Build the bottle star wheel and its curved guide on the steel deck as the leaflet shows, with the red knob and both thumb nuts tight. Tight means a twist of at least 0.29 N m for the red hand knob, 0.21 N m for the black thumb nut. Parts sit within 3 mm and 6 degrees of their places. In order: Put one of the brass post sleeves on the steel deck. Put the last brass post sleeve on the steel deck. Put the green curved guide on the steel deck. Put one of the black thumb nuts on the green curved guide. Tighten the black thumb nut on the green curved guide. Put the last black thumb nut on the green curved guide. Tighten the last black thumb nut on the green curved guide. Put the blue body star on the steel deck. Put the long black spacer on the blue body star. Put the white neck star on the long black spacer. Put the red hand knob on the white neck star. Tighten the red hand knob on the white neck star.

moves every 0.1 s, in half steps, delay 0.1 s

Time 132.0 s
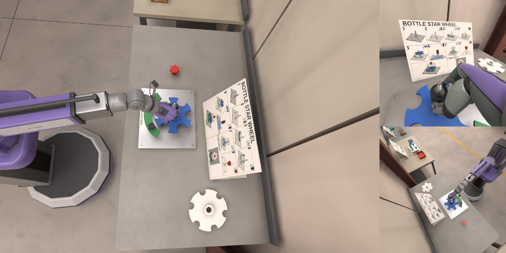C571 R508731348531583546581502442019t515515622i515565623m507533570r492529565l483531557e444692334

R499502499
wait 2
Rt500508499i501492499
Rt500499500i500499500r500499500
Ri500501500r500499500
Rt500499500r500500499
Rt500499500i500501500r500501500
Rt500499500i500501500
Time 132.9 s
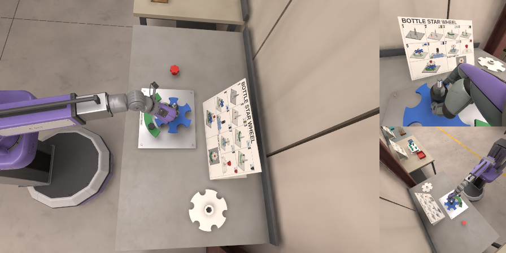C571 R508733348531583546581502442022t515513622i515567623m507533570r492528565l483531557e443693334

Rt500495500i500505500m500500501
Rt500494500i500516500m500502505r499501506l500500502
Rt500492500i500518500m500501510r499501507l499500508
Rt500492500i500516499m500500509r499501505l499500506
Rt500495500i500509499m499502509r500502507l500501509
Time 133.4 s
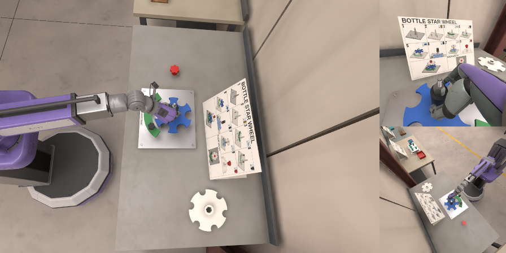C571 R508733348531583546581502442036t516507622i515581623m507534575r492529570l483531560e443693334

Rt500499499m499502507r500501503l500500505
Rm499502506r500501503l500500505
Rt500502500m500501503r500500502l500501502
R494488492t500502500l500501502
R486470482l500501502
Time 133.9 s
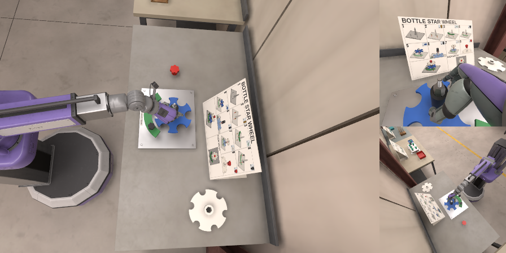C571 R508733348531583546581502442045t515503622i515590622m506536586r492531576l482531568e443693334

R484454464l500501502
R487446443500502500500
R496452424500504500500
R506470409499508501500
R518488401497512500500
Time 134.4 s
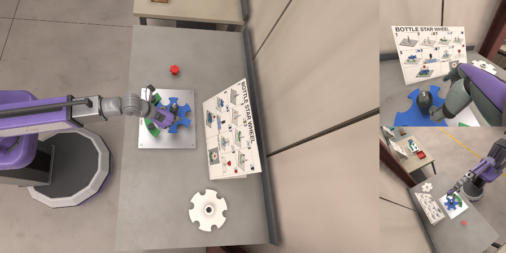C571 R505722337532583545580502441043t516505622i515590622m506536586r492531578l482532570e441685325

R525500399497514500500
R528508402497514500500
R530514401497514500500
R531518402497514500500
R533518403497514503500
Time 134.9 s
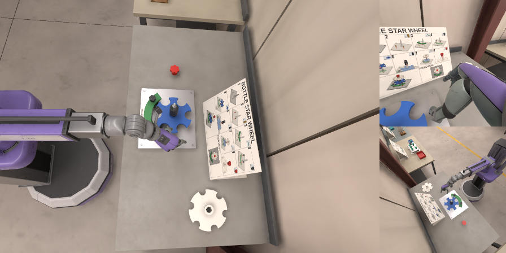C571 R512723310536584540573501432043t516505622i515590622m506536586r492531578l482532570e447685307

R534518405497512503500
R534520405497512500500
R533520406497514500500
R533520406497514500500
R533520403496514502500
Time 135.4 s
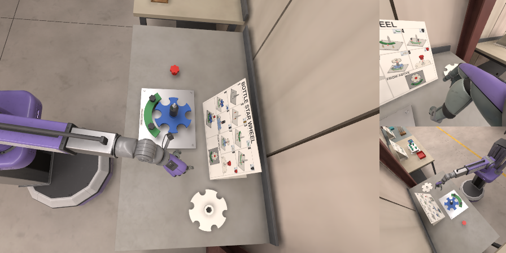C571 R522728285538586534565501424043t516505622i515590622m506536586r492531578l482532570e457688290

R533520403496514502500
R534520405497514500500
R533520406497514500500
R533520406499514501500
R534520407499514501500
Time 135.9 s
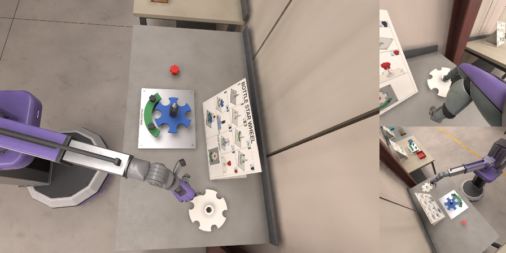C571 R532734259541587528555501417043t516505622i515590622m506536586r492531578l482532570e469693272

R533522412496512502500
R532524419496512502500
R531526429497512500500
R529526446499510501500
R523528465
